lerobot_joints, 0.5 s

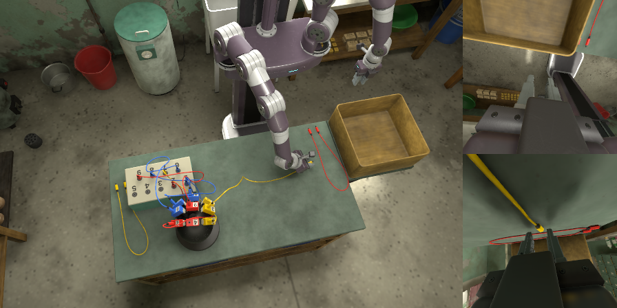R joints -19 86 13 55 73 47 36, 467 114 32, -13 70 -71, -98 -18 0, 29. L joints 52 -9 54 114 2 22 -54, 210 374 250, 0 -2 -100, -1 -100 2, 26. Torso joints 845. Base. Camera 974 -369 1446, -40 9 -91, 20 98 1
{"right_j1.pos": -18.7, "right_j2.pos": 86.1, "right_j3.pos": 13.1, "right_j4.pos": 55.1, "right_j5.pos": 73.2, "right_j6.pos": 47.0, "right_j7.pos": 35.9, "right_grip.pos": 31, "left_j1.pos": 51.7, "left_j2.pos": -9.5, "left_j3.pos": 53.9, "left_j4.pos": 114.3, "left_j5.pos": 1.6, "left_j6.pos": 22.3, "left_j7.pos": -53.6, "left_grip.pos": 28, "t1.pos": 844.9, "forward.pos": 0.0, "left.pos": 0.0, "turn_left.pos": 0.0}

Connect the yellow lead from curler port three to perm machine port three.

{"right_j1.pos": -18.9, "right_j2.pos": 88.0, "right_j3.pos": 12.6, "right_j4.pos": 53.4, "right_j5.pos": 73.4, "right_j6.pos": 47.0, "right_j7.pos": 36.2, "right_grip.pos": 31, "left_j1.pos": 51.7, "left_j2.pos": -9.5, "left_j3.pos": 53.9, "left_j4.pos": 114.3, "left_j5.pos": 1.6, "left_j6.pos": 22.3, "left_j7.pos": -53.6, "left_grip.pos": 28, "t1.pos": 844.9, "forward.pos": 0.0, "left.pos": 0.0, "turn_left.pos": 0.0}
